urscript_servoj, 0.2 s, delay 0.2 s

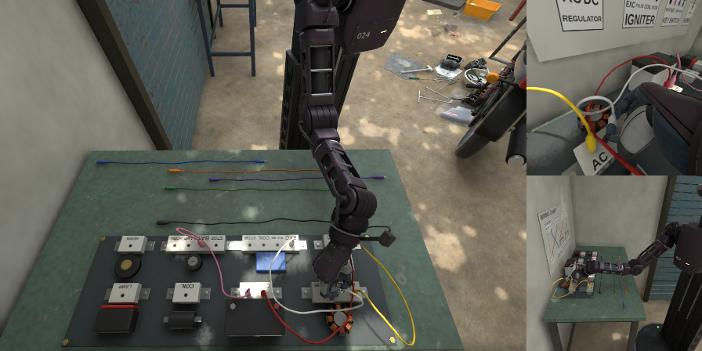R joints 36 8 6 65 -26 -57 87, 664 -324 44, 59 11 -80, 21 -98 3, 2, tips 15 28 91, 15 48 92, 6 38 52, -8 37 47, -18 36 43. Torso joints 696. Base. Camera 704 -507 636, -54 17 -83, 31 95 0
servoj([0.6227, 0.1393, 0.1029, 1.1290, -0.4498, -1.0002, 1.5221])
rq_move(249)
set_thumb([0.015, 0.028, 0.091])
set_index([0.015, 0.048, 0.092])
set_middle([0.006, 0.038, 0.052])
set_ring([-0.008, 0.037, 0.047])
set_little([-0.018, 0.036, 0.043])
set_torso([0.696])
set_base([0.000, 0.000, 0.0000])

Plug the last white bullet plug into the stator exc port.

servoj([0.6196, 0.1493, 0.0864, 1.1186, -0.4398, -0.9977, 1.5373])
rq_move(255)
set_thumb([0.018, 0.050, 0.077])
set_index([0.020, 0.028, 0.077])
set_middle([0.006, 0.037, 0.053])
set_little([-0.018, 0.035, 0.042])
set_base([0.000, 0.000, 0.0001])
